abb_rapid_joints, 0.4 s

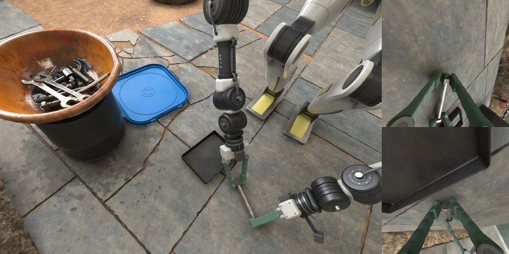R joints 56 9 -66 51 -4 -7 15, 462 5 24, 33 54 -78, -84 54 1, 24. L joints 53 16 -56 56 3 -12 -65, 541 134 28, 51 -32 -80, 66 -45 60, 23. Torso joints 21. Camera 793 -38 747, -47 -29 -83, -62 78 8
T_ROB_R: MoveAbsJ [55.6,8.9,-66.3,50.6,-3.6,-7.0,14.9], vmax, fine, tool0;
T_ROB_R: g_MoveTo 23.9;
T_ROB_L: MoveAbsJ [53.0,15.9,-56.1,56.0,3.3,-12.3,-65.0], vmax, fine, tool0;
T_ROB_L: g_MoveTo 22.5;
Set_torso [20.8];

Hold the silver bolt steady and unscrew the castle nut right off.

T_ROB_R: MoveAbsJ [56.8,6.1,-67.1,43.2,-3.3,-3.0,13.7], vmax, fine, tool0;
T_ROB_R: g_MoveTo 0.5;
T_ROB_L: MoveAbsJ [53.7,14.2,-56.8,50.8,2.0,-13.5,-65.2], vmax, fine, tool0;
T_ROB_L: g_MoveTo 0.0;
